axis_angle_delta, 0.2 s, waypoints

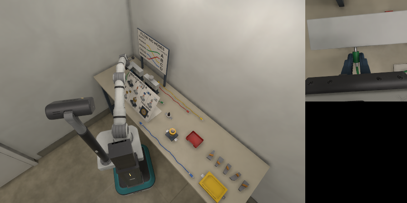R 805 -199 956, 15 -27 -95, -89 -46 -1, 14. Base. Camera -489 -99 2195, 55 -15 -82, -25 -97 1

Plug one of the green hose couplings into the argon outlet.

position: 0.3 -0.8 0.0; rotation: 0.69 0.72 -0.07 1.0; gripper: 0.0
base: 0.0 0.0 0.0
